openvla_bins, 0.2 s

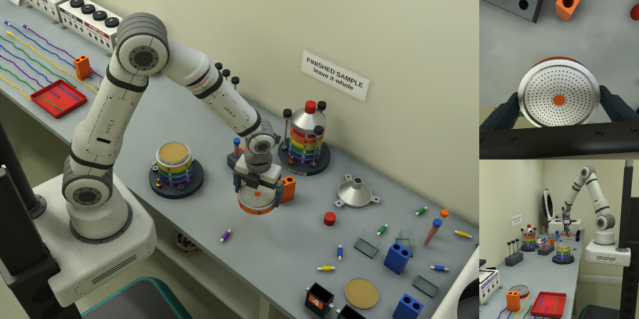R 49 97 1360, 1 69 72, 90 31 -31, 107. Base. Camera 1203, 0 -69 -72

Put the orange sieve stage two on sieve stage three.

95 98 136 128 134 135 227 128 128 128
